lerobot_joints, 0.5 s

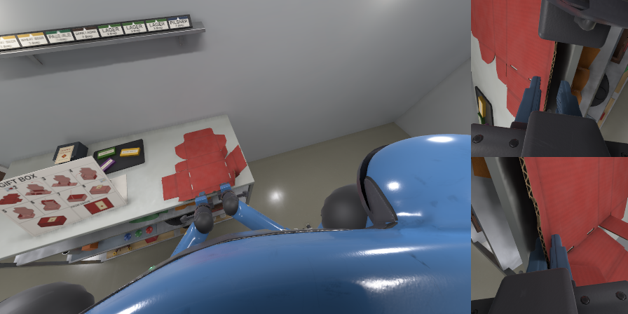R joints -40 -17 104 -33 -54 -40, 426 -55 28, 71 2 -71, 71 2 71, 7. L joints -45 -22 114 -35 -62 -36, 388 63 61, 71 0 -71, -71 0 -71, 24. Torso joints 814. Base. Head -17 58. Camera 96 -21 846, 51 -16 -85, -29 -96 0
{"right_j1.pos": -39.9, "right_j2.pos": -16.9, "right_j3.pos": 103.7, "right_j4.pos": -33.2, "right_j5.pos": -53.8, "right_j6.pos": -39.6, "right_grip.pos": 8, "left_j1.pos": -45.4, "left_j2.pos": -22.4, "left_j3.pos": 113.8, "left_j4.pos": -35.0, "left_j5.pos": -61.5, "left_j6.pos": -36.0, "left_grip.pos": 26, "t1.pos": 814.0, "forward.pos": 0.0, "left.pos": 0.0, "turn_left.pos": 0.0, "pan.pos": -17.1, "tilt.pos": 57.8}

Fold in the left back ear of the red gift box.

{"right_j1.pos": -40.0, "right_j2.pos": -16.9, "right_j3.pos": 103.7, "right_j4.pos": -33.3, "right_j5.pos": -53.9, "right_j6.pos": -39.5, "right_grip.pos": 0, "left_j1.pos": -48.5, "left_j2.pos": -24.3, "left_j3.pos": 117.9, "left_j4.pos": -35.8, "left_j5.pos": -65.1, "left_j6.pos": -34.6, "left_grip.pos": 26, "t1.pos": 814.0, "forward.pos": 0.0, "left.pos": 0.1, "turn_left.pos": 0.0, "pan.pos": -17.1, "tilt.pos": 57.8}
